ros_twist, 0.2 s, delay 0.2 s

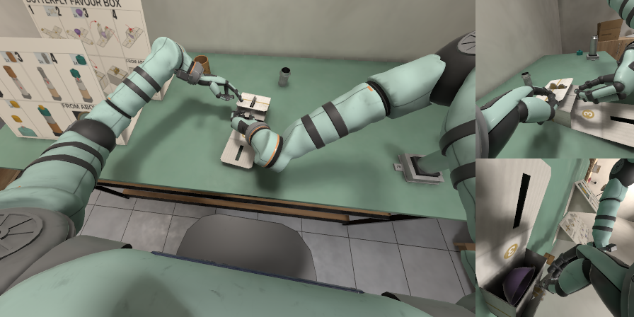R 492 47 86, 88 -11 -45, 14 99 2, 13, tips 13 26 104, 18 52 105, 4 52 106. L 530 121 80, -46 -37 -81, -62 79 0, 0, tips 28 -65 79, 24 -92 102, 4 -34 53. Base. Camera 156 12 494, 41 9 -91, 15 -99 -3

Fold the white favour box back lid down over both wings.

right_twist: {linear: {x: -0.002, y: 0.001, z: 0.001}, angular: {x: 0.00, y: 0.00, z: 0.00}}
right_gripper: {position: 0.013}
right_thumb: {thumb_x: 0.000, thumb_y: 0.000, thumb_z: 0.000}
right_index: {index_x: 0.000, index_y: 0.000, index_z: 0.000}
right_middle: {middle_x: 0.000, middle_y: 0.000, middle_z: 0.000}
left_twist: {linear: {x: 0.000, y: 0.000, z: 0.000}, angular: {x: 0.00, y: 0.00, z: 0.00}}
left_gripper: {position: 0.000}
left_thumb: {thumb_x: 0.000, thumb_y: 0.000, thumb_z: 0.000}
left_index: {index_x: 0.000, index_y: 0.000, index_z: 0.000}
left_middle: {middle_x: 0.000, middle_y: 0.000, middle_z: 0.000}
cmd_vel: {linear: {x: 0.000, y: 0.000}, angular: {z: 0.00}}
